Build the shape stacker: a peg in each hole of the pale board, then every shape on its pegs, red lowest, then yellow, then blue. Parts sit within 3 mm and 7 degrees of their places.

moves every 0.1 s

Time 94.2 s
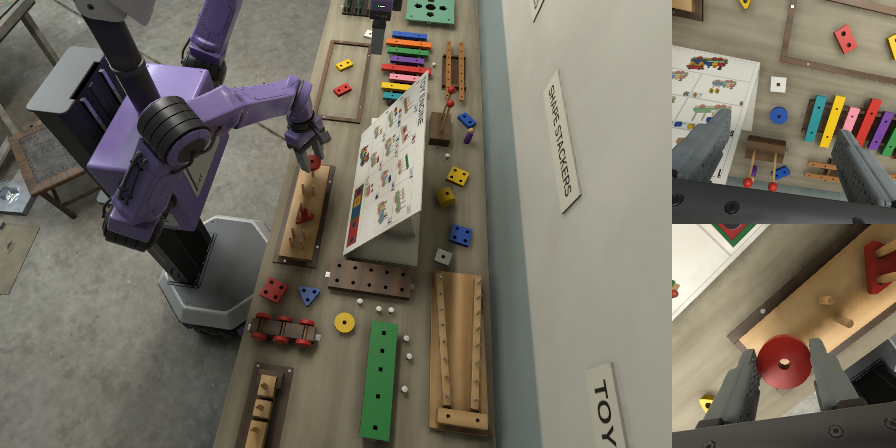C560 R484716420515598488438500422047e432625365 L526662478500600500514500599094e444622488

R500506500
R500506500
R500506500
R500506500
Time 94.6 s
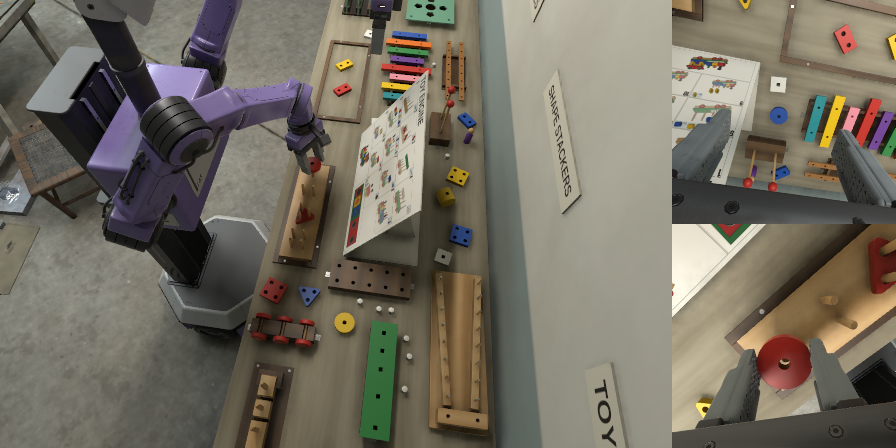C560 R484718420515598488438500422047e432626366 L526662478500600500514500599094e443622488

R500507500
R499507499
R499507499
R500506500
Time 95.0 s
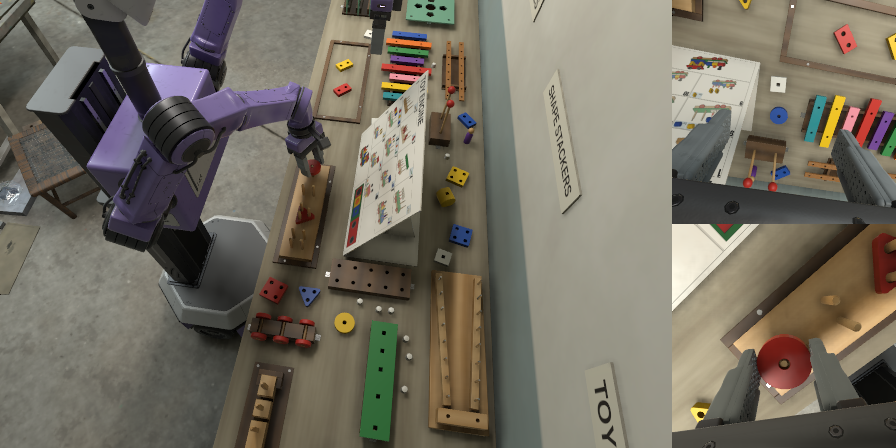C560 R484721420515598488438500422047e433626367 L526662478500600500514500599094e444622488

R500506500
R500506500
R500507500
R500507500
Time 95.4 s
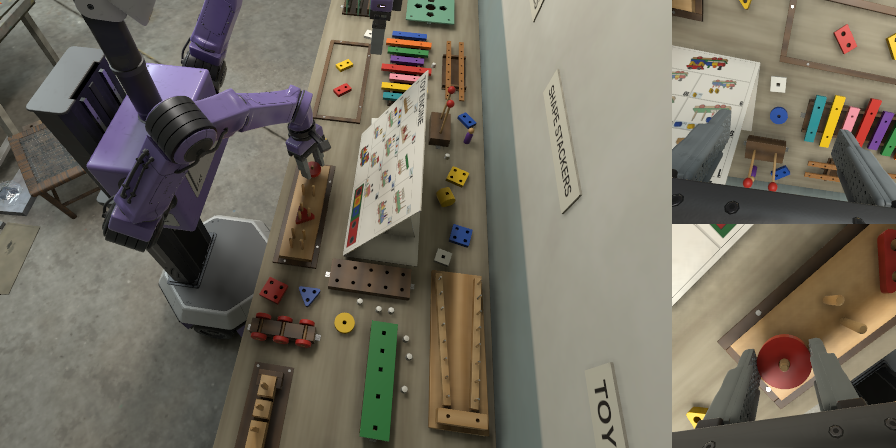C560 R484723420515598488438500422047e434627367 L526662478500600500514500599094e444622488

R500506500
R500506500
R500506500
R500507500
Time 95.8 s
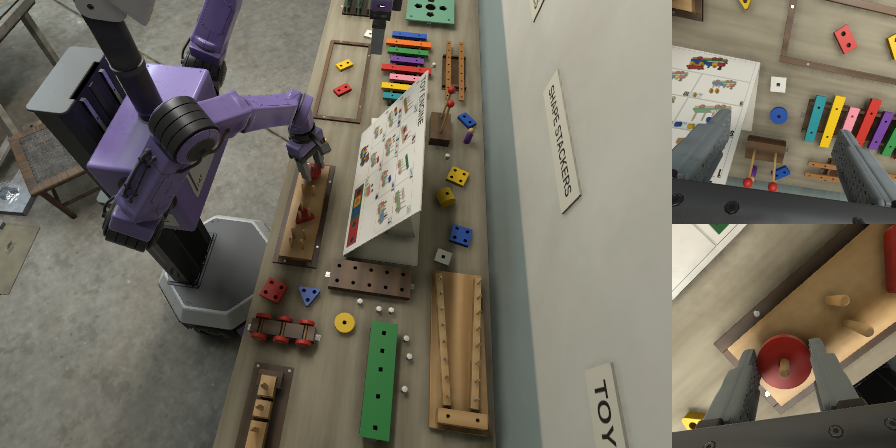C560 R484726420515598488438500422047e434628368 L526662478500600500514500599094e444622488

R500506500
R500506500
R500506500
R499506500
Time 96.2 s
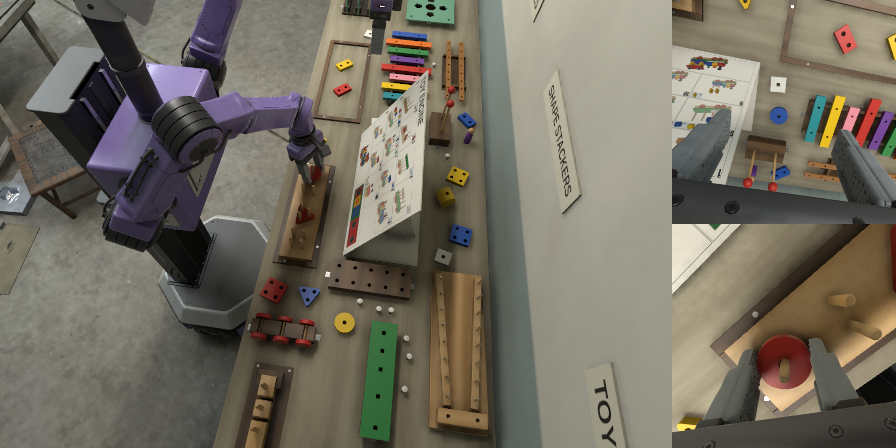C560 R484728420515598488438500422047e435628369 L526662478500600500514500599094e444622488

R499504500
hold
hold
R500500499500501500516
hold
